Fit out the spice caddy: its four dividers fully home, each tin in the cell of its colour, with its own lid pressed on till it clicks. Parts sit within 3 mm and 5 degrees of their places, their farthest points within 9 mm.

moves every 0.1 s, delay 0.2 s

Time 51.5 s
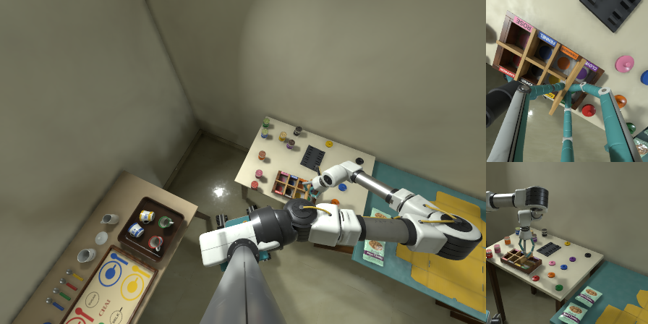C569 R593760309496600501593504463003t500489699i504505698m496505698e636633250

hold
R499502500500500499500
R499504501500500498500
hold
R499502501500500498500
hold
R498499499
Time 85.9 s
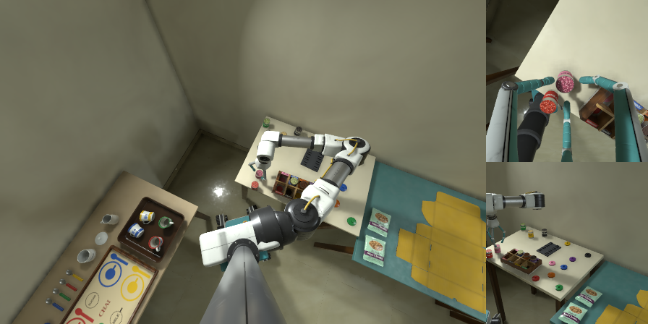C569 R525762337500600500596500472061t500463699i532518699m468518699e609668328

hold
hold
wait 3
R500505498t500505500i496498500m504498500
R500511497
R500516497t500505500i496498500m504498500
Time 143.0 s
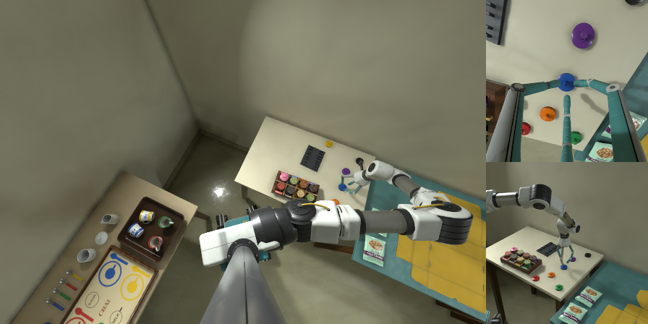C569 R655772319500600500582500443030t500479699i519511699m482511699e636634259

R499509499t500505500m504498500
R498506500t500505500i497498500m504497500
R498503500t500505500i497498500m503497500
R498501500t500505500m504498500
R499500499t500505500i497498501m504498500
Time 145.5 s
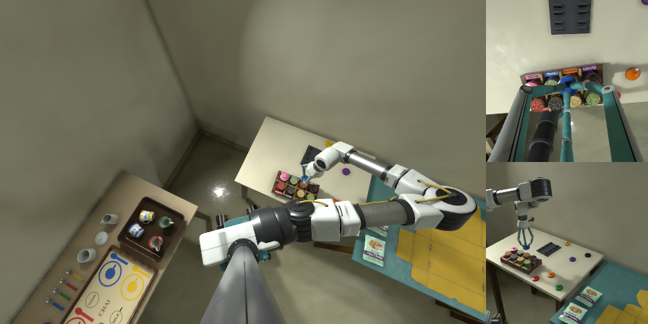C569 R584749324500600500548500413008t500492698i511507699m491505699e636629269

R489505499
R496501499500501500500
hold
hold
hold
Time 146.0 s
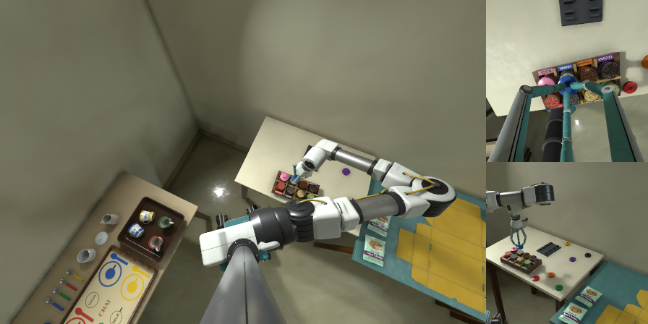C569 R574751325500600500543500410008t500492698i511507699m491505699e636637277

hold
hold
R500499498
hold
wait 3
R498507500
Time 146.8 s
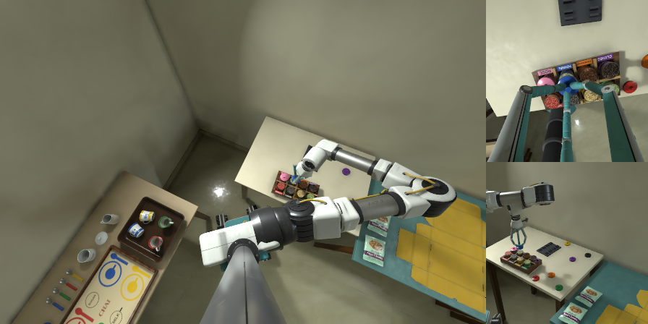C569 R574751324500600500542500409008t500492698i511507699m491505699e636637277

R497515500
R497522500
R498523500
R498520500
R499516499500500500500
R498513499
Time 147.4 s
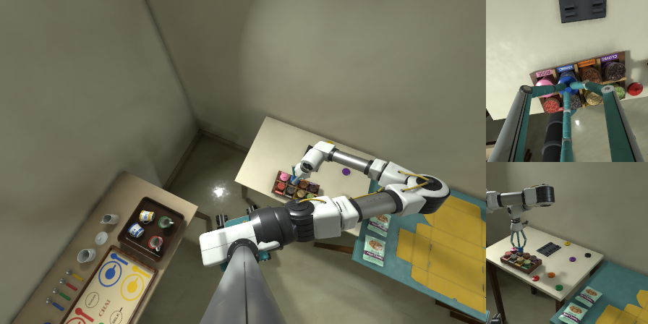C569 R574757325500600500542500409008t500492698i511507699m491505699e636640280

R499512499
R499513499
R499516499
R500516499t500511496i484490494m515491494
R500516498
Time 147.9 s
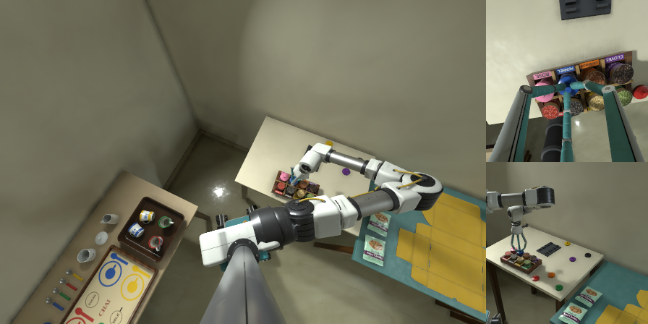C569 R574762326500600500542500409008t500493698i511507698m492505698e636643283

hold
hold
R500511499t500508498i488493497m512493497
R500506499t500503499i496497499m504498499
R500503499t500499500i500501500m500501500
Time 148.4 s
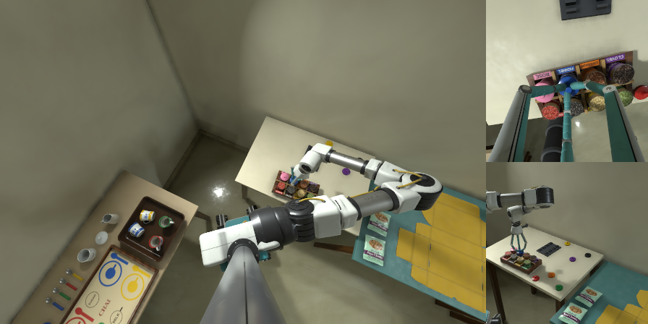C569 R575762326501600501542500409008t500493697i512507697m492506697e637643284

R500501499i501501500m499501500
R500499498t500498500i502501500m498501500
R499497498t500497500i502501500m498502500
R499491498t500491501i506503501m494504501
R500486498t500487502i507504502m491505502
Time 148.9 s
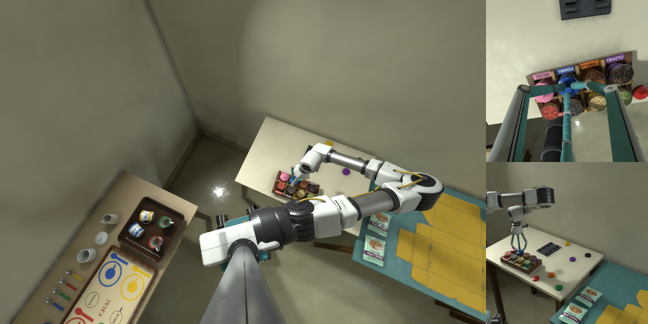C569 R574762325500600500543500410012t500491697i513508697m490506697e636643282

R510481494500502500500m493503502
R522482488500505500500t500496501i501500501e501470471
R537488480500508500500e500460461
R548496475500509500500e497458458
R554502472500510500500e494459460
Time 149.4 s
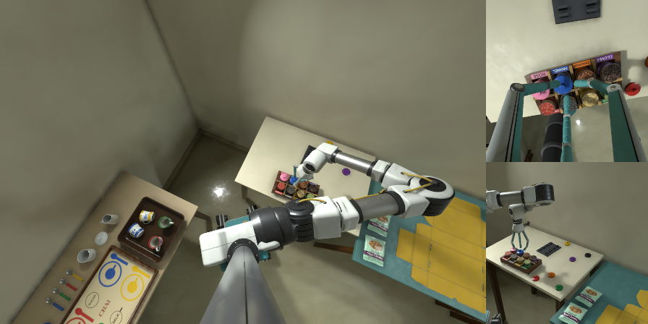C569 R578757323500600500540500408032t500478699i520512699m481511699e636637277

R556506472500511500500t500499500
R556508472500511500500
R556509472500511500500
R556509472500511500500
R557509472500511500500e495488476
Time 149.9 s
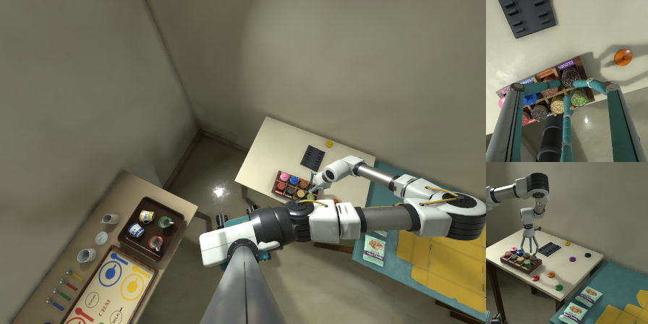C569 R601759312500600500525500403032t500477699i519511699m481511699e634622262

R556510472500511499500e497495476
R556511472500511499500
R554515473500510499500
R551518475500510500500
R540521480501508500500
